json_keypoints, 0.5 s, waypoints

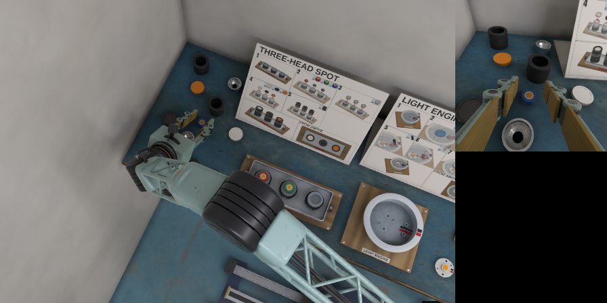R 877 -455 49, -9 -81 -59, -99 11 0, 54. Base. Camera 571 40 1412, 12 -30 -95, -92 -40 1
{"arm": {"points": [888.1, -358.1, 119.0, 914.0, -458.8, 48.8, 840.8, -450.7, 48.7]}, "base": [0.0, 0.0, 0.000]}

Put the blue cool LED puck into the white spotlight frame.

{"arm": {"points": [889.1, -358.7, 106.8, 915.3, -459.5, 36.7, 842.0, -451.5, 36.5]}, "base": [-0.1, 0.0, 0.000]}
